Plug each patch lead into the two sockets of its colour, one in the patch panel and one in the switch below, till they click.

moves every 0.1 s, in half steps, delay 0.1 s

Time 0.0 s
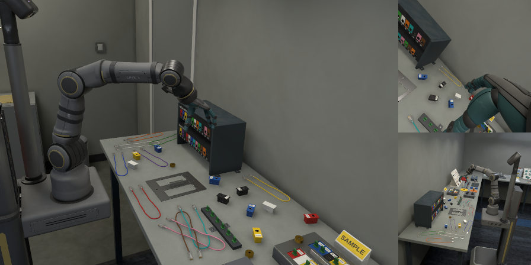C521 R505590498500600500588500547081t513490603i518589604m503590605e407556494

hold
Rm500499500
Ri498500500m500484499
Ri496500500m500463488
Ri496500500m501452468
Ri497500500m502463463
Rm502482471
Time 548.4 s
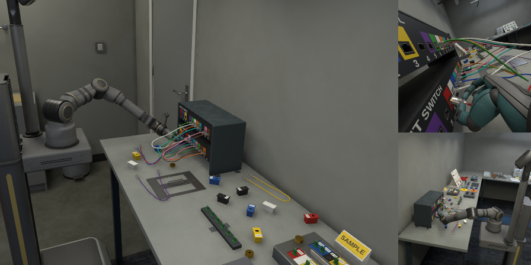C521 R487657628589545511512500401001t515530590i516550592m505538553e377595643

R501490498490498554500e542428449
R503488499490498554500e537446453
R502488501491496545500e530464463
R503490502493494534500e521476473
R503490502496488524500e509482484
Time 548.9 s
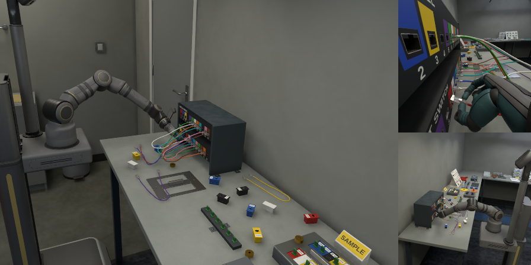C521 R487656628571570508513498401001t515530590i516550592m505538553e383585636

R504492501497480515500
R506494499498468506500
R505496496501458498500
R505498496503456495500
R503500495503462495500
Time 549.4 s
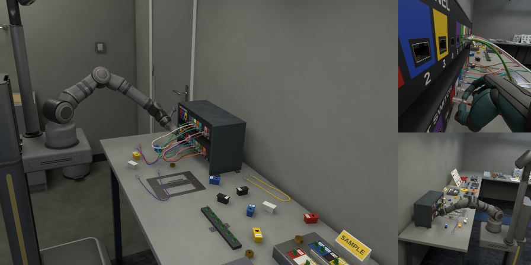C521 R488655628563575521534498406001t514531590i516550592m505538553e382580634

R503500495502474497500
hold
R507502500501500498500
R509502501500508500500
R509500501500510500500
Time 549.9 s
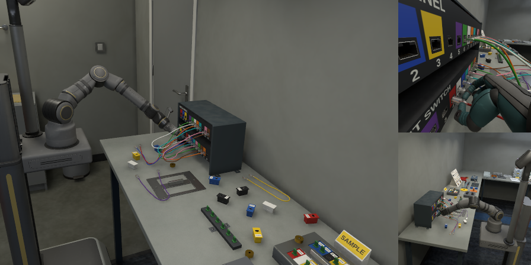C521 R487655628562574528542498409001t515530591i516550592m505538553e380580635

hold
hold
R508500498
hold
hold
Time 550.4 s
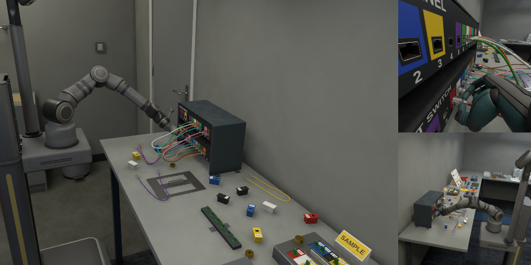C521 R488655628562574526539498408001t514530591i516550592m505538553e381580634

R507502500492502497500t502514492i502486491m500500499
R509502501484506491500t502511494i502488493
R509502501478508490500t501509495i501490494
R507502500480508491500t502508496i502492495
R507500500t502507497i502493496
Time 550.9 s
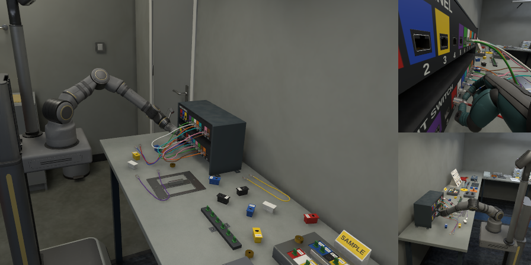C521 R488655628566573516536488407001t514530590i515550592m505538552e380585638

R507500500t502506497
R507500500497502498500t501505498i500494496
Ri500494497
hold
Rt502505499i501495498
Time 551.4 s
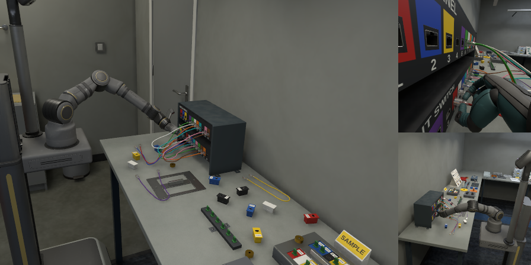C521 R489655628568572513534485407001t513530590i515550592m505538552e380587638

Rm500500501
hold
R504500501500500500500
hold
Rt503508496i502491495m500500501
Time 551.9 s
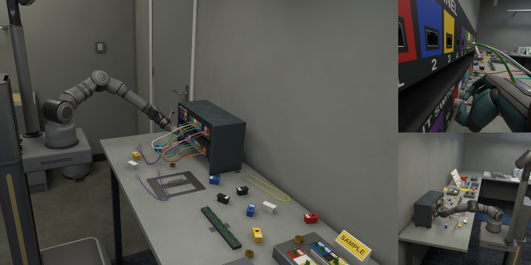C521 R489655628568572513535485407001t513530590i515550592m505538553e380587638

Rt503513493i503487492
Rt503516491i503484490
R507502500
R509502501m500500499
R512502503
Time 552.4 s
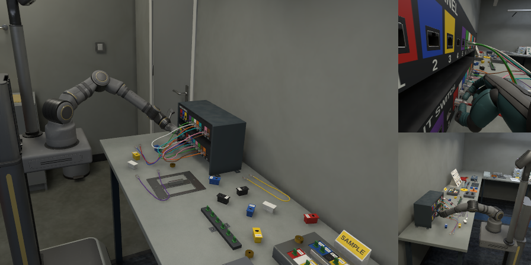C521 R489655628568572513535485407001t513530590i515550592m505538554e380587638

R514502505
R515504506
hold
hold
hold
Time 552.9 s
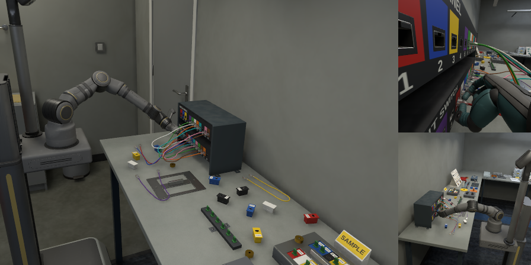C521 R490655628568572513534484407001t513530590i516550592m505538553e381587638

hold
R503502499
R499502497
R498502496
R496502495
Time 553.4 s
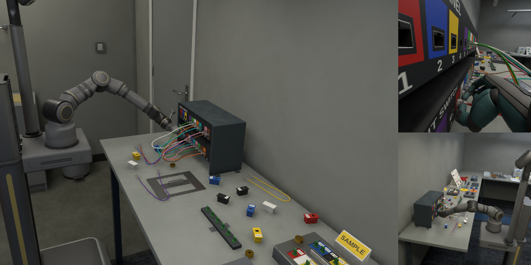C521 R490655628568572513535485407001t514530590i516550592m505538553e380587638

hold
hold
hold
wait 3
R501500498
Rt502513493i502488493
